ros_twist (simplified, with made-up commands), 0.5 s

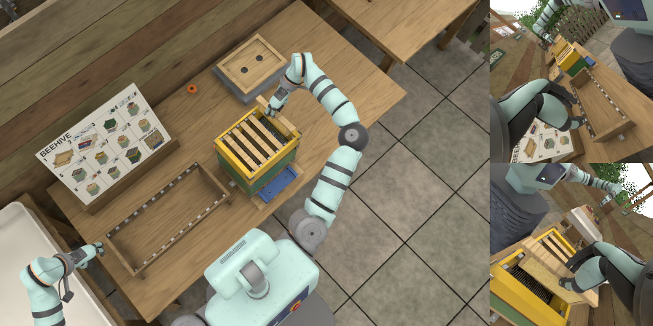R 445 -443 375, 0 9 -100, 0 100 9, 17, tips 12 23 104, 18 52 105, 3 54 105. L 427 298 447, 0 0 -100, -12 99 0, 26, tips 12 -20 104, 17 -58 106, 3 -59 106. Base. Camera 6 72 1740, 26 -22 -94, -66 -75 -1

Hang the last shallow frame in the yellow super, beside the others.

right_twist: {linear: {x: -0.004, y: 0.007, z: -0.075}, angular: {x: -0.07, y: 0.10, z: -0.05}}
right_gripper: {position: 0.002}
right_thumb: {thumb_x: 0.000, thumb_y: 0.000, thumb_z: 0.000}
right_index: {index_x: 0.000, index_y: 0.000, index_z: 0.000}
right_middle: {middle_x: 0.000, middle_y: 0.000, middle_z: 0.000}
left_twist: {linear: {x: 0.000, y: 0.000, z: 0.000}, angular: {x: 0.00, y: 0.00, z: 0.00}}
left_gripper: {position: 0.026}
left_thumb: {thumb_x: 0.000, thumb_y: 0.000, thumb_z: 0.000}
left_index: {index_x: 0.000, index_y: 0.000, index_z: 0.000}
left_middle: {middle_x: 0.000, middle_y: 0.000, middle_z: 0.000}
cmd_vel: {linear: {x: 0.000, y: 0.000}, angular: {z: 0.000}}
